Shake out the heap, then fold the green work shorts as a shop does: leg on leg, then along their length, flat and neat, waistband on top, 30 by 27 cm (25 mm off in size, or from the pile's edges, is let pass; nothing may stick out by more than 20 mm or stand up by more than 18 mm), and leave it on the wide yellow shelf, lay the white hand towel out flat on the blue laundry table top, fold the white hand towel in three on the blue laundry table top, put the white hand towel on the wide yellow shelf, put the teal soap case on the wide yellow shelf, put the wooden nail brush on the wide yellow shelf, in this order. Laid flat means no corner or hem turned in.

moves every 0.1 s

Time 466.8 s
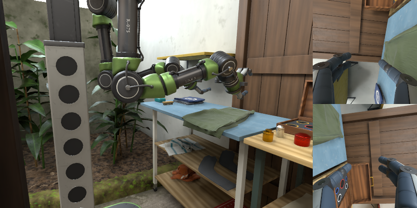C510 R597513456573504569503400502063t500459645i512540647m488540647e478512402 L568514500592504539497600498064t500541645i512461646m488460646e439512501

B440532489
B442531489
B446529490
B450527491
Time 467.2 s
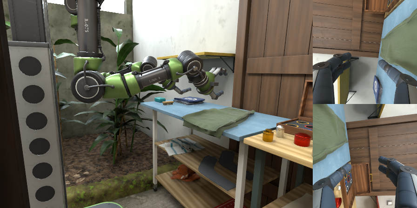C510 R573513452575504566503400502063t500459645i512540647m488540647e449512402 L545514497593504537497600498064t500541645i512461646m488460646e413512501

R501500500 B456524492
B463520493
B471515495
B480510497
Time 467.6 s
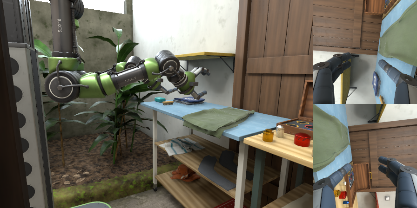C510 R552513450576504565503400502063t500459645i512540647m488540647e429512402 L526514496594504535497600498064t500541645i512461646m488460646e396512502

B489506498
hold
hold
hold
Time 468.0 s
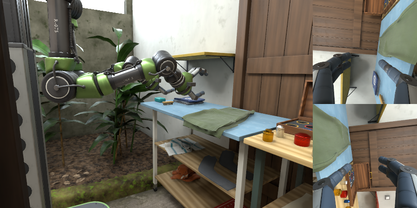C510 R552514450576504565503400502063t500459645i512540647m488540647e426512402 L525514495594504534496600498064t500541645i512461646m488460646e393512502

hold
hold
hold
R499501500 L499501500
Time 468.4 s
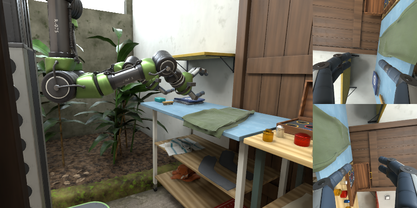C510 R551513450576504565503400502063t500459645i512540647m488540647e426512402 L524514495594504534497600498064t500541645i512461646m488460646e393512502

R500507500e501507500 L500507500e501507500
R500515500e501515500 L500515500e501515500
R499523500e500523500 L499523500e500523500
R499528500e499526500 L499529500e499526500
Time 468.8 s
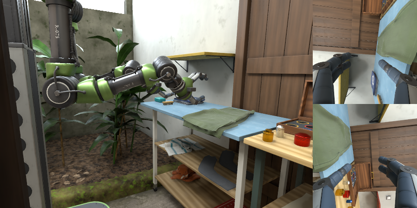C510 R552519450576504565503400502063t500459645i512540647m488540647e426516402 L525520495594504534496600498064t500541645i512461646m488460646e393516502

R498529500e499526500 L498529500e499526500
R498527500e500526500 L498527501e500526500
R499526500e500526500 L499526500e500526500
R499526500e501526500 L499526500e500526500
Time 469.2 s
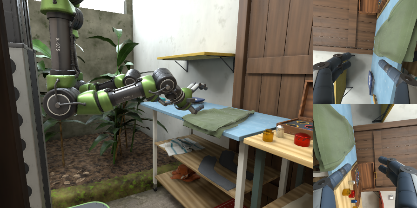C510 R551530449576504565503400502063t500459645i512540647m488540647e425525402 L525531495594504534496600498064t500541645i512461646m488460646e392526502

R499525501e501526500 L499525500e501526500
R499525501e501526500 L499524500e500526500
R499524500e501526500 L499524500e500526500
R499523500e501526500 L499523500e501526500
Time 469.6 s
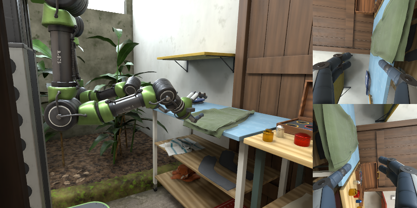C510 R551539450576504565503400502063t500459645i512540647m488540647e425535402 L525540495594504534496600498064t500541645i512461646m488460646e392535502

R499518500e502526500 L499518500e502525499
R499510500e502517500 L499510500e502517500
hold
hold
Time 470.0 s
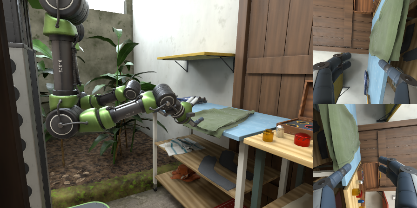C510 R551542450576504565503400502063t500459645i512540647m488540647e426541402 L525543495594504534496600498064t500541645i512461646m488460646e393541502

hold
hold
R500507500501500499500 L500508501500500499500
R501515500502500498500 L501515501501500497500
R501527500503500496500 L502526501502500496500
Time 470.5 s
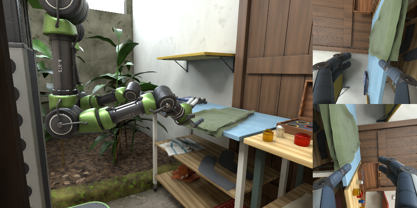C510 R552545450576503565502400501063t500459645i512540647m488540647e425541402 L525545495594503534498600499064t500541645i512461646m488460646e392541502

R502534501504500495500 L502533501502500494500
R502540501504500495500 L502539501502500494500
R503541501504500495500 L502540501503500493500
R503541500504501494500 L503540501503501493500
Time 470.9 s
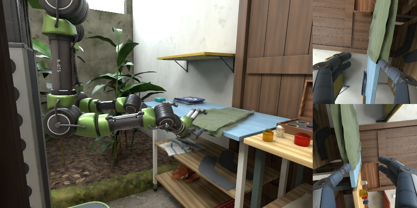C510 R553557450576495565496400496063t500459645i512540647m488540647e424541402 L526558496594495535505600502064t500541645i512461646m488460646e391541503

R503540500504501494500 L503539501503501493500
R502534500504501495500 L502533501502500495500
R502526500503500497500 L501525501501500496500
R501514500 L501514500
